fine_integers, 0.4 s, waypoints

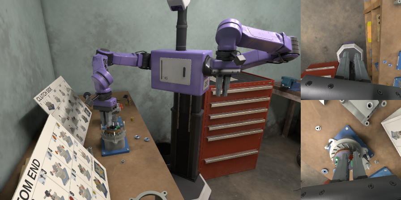R 577 -126 139, 0 0 -100, 25 -97 0, 14. L 421 330 317, 0 0 -100, 48 -88 0, 13. Base. Camera 1124 463 534, -79 -50 -34, -53 85 -1
57717,-12625,13909,31169,3892,-7,1373,42051,32987,31719,-30454,-7699,-68,1307,0,0,0

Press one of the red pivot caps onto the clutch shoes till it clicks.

57713,-12640,13188,31167,3894,-3,15,42037,32976,31732,-30454,-7698,-71,1307,0,0,4
